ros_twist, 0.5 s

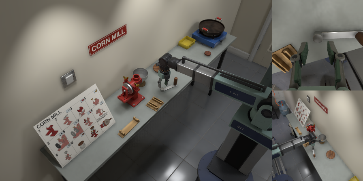R 50 -650 69, 0 0 -100, -93 38 0, 42. Base. Camera 1062 -35 1275, -51 -44 -74, -65 76 0

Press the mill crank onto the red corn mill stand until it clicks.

twist: {linear: {x: -0.004, y: -0.002, z: -0.072}, angular: {x: 0.00, y: 0.00, z: 0.00}}
gripper: {position: 0.042}
cmd_vel: {linear: {x: 0.000, y: 0.000}, angular: {z: 0.000}}
